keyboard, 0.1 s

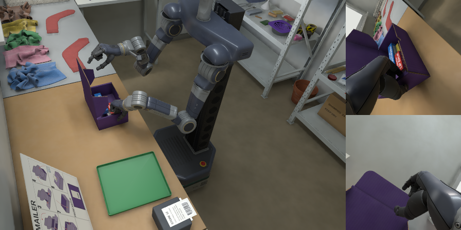R -285 795 1056, -67 59 -45, -49 -81 -33, 29, tips 15 17 125, 15 77 125, 6 44 74, -10 40 66, -21 40 59. L -175 1038 958, -29 94 -15, 54 3 -84, 0, tips 12 -36 123, 17 -53 124, 6 -46 62, -10 -43 56, -22 -42 51. Base. Camera 1087, 7 72 69, 100 -10 0

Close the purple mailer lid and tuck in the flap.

R> a10 r2 s8
